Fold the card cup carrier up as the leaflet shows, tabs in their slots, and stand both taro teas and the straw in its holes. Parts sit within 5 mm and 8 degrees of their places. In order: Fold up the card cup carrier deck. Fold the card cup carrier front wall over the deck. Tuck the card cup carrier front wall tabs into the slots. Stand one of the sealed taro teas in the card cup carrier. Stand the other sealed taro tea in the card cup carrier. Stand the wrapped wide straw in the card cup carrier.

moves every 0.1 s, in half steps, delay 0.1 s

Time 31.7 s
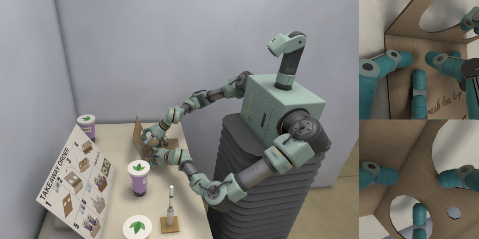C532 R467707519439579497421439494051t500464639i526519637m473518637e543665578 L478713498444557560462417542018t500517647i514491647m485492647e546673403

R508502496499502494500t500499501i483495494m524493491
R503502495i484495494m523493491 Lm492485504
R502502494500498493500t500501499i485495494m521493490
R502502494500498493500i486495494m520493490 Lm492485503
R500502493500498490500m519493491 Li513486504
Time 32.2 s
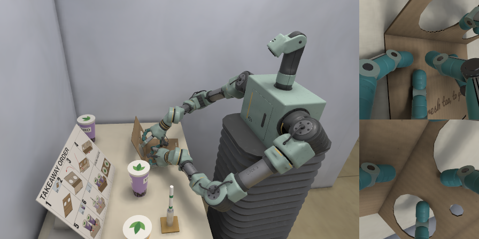C532 R467707519441581498420441496053t500462640i527520639m475520640e542665577 L478713498444556560462417541018t500517647i514491647m485492647e546673403

R499500494500498490500i488494495m517493491
R497500493500500490500i489494495m516494491 Lm493485504
R496500492499500487500i490494495m515494491 Lm493485504
R495502494499500487500i491494496m514494492 Li512487505
R495502494500498486500i492495496m513494492
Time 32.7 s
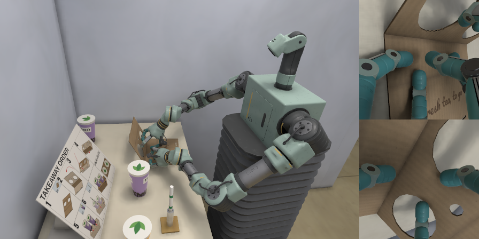C532 R466707519445584498416445496053t500462639i527519639m474520639e540664576 L478713499444557560462417541018t500517647i514491646m485492647e546673403

R495502494502498487500i494495497m511494493
R495502494502498487500i495495497m510494494 Lm493485504
R493502495499500487500i496495498m509494495
R493502495499500487500i498496499m508495496
R495504494499500487500i499497499m507496496 Lm494485504
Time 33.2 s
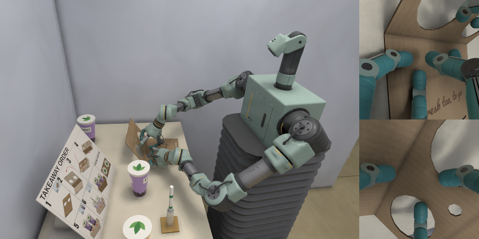C532 R464708519453588498412453496051t500462639i526517637m474517638e536663573 L478713499444557560462417541018t500517647i514491646m485492647e546673403

R496504495501498488500t500501500i500497500m506496497
R496502495501498488500i501499501m504496498 Li512487506
R496502495501498488500i502500501m503496498
Ri504502502m502496499
R499500494i504503501m501497499
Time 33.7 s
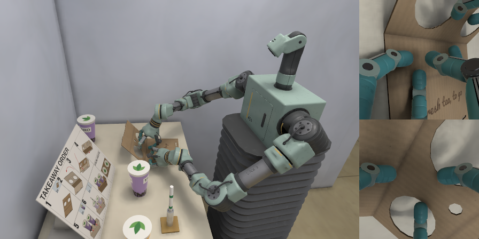C532 R462709519460592498408460495052t500463639i528515638m473517637e533662571 L478713498443557560462417541018t500517647i515492647m485492647e546673403

Ri504503501m497500501
Rm494503502 Lm495485503
Rm494504502 Li511487504
Rm496503502
hold
